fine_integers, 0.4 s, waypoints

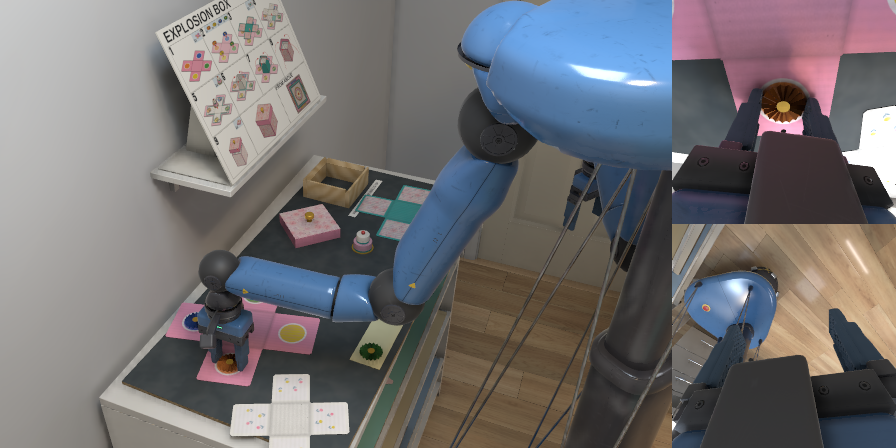R 289 -369 966, 0 0 -100, 0 -100 0, 94. L 392 528 895, 0 0 -100, -82 -58 0, 47. Base. Camera -498 863 1881, 68 -45 -58, -54 -84 1
28936,-36925,96609,31415,0,-3,9400,39230,52753,89508,-27868,14438,73,4705,0,0,0

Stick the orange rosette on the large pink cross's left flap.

28945,-36923,96608,31415,0,-2,9400,39243,52755,89279,-27872,14436,75,5804,-1,0,0
